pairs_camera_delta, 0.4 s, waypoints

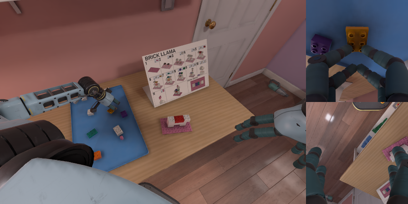R 288 106 327, 0 62 78, -88 -37 30, 112, tips 19 -66 131, 19 66 131, -19 66 131, -19 -66 131. L -223 15 743, 20 36 91, -82 -45 36, 13, tips 18 15 131, 19 -15 131, -19 -7 128, -19 7 128. Base. Camera 642, 0 -62 -79

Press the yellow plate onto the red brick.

R: position x=+1 y=+0 z=+0 rotation rx=+0.0 ry=-0.1 rz=+0.1 index index_x=+0 index_y=+0 index_z=+0 middle middle_x=+0 middle_y=+0 middle_z=+0 | L: position x=+91 y=-5 z=-44 rotation rx=-0.7 ry=+6.3 rz=+9.7 grip=-13 thumb thumb_x=+0 thumb_y=-11 thumb_z=-4 index index_x=+0 index_y=+17 index_z=-7 middle middle_x=+0 middle_y=+9 middle_z=-4 ring ring_x=+0 ring_y=-9 ring_z=-4 | base forward=+0 left=+0 turn_left=+0.0
